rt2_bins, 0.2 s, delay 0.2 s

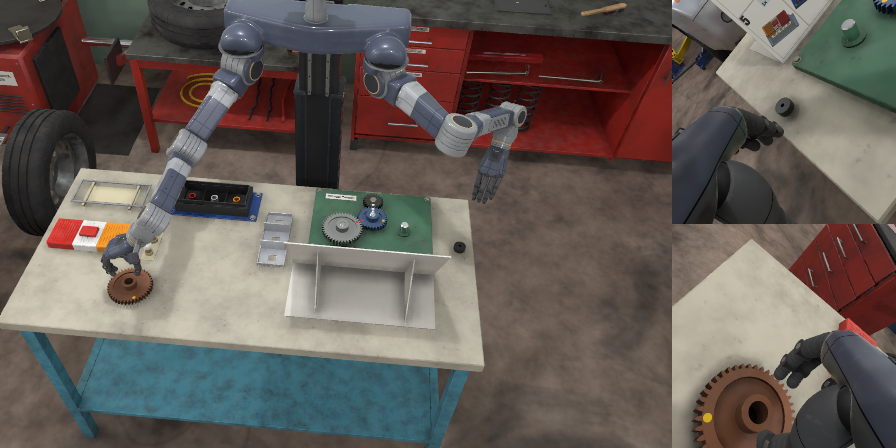R 626 -451 77, 0 0 -100, 2 -100 0, 49, tips 15 15 124, 24 79 125, 6 79 126, -10 40 66, -22 39 59. L 183 550 119, 0 0 -100, -94 34 0, 96, tips 15 12 123, 21 -106 124, 4 -106 125, -13 -107 122, -28 -104 102. Base. Camera 1616 187 1416, -68 -4 -73, -10 99 4

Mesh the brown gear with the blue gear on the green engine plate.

0 127 128 113 128 128 128 125 128 128 128 128 128 128 128 128 128 128 128 128 128 128 128 128 128 128 128 128 128 0 128 128 128 128 128 128 128 128 128 128 128 128 128 128 128 128 128 128
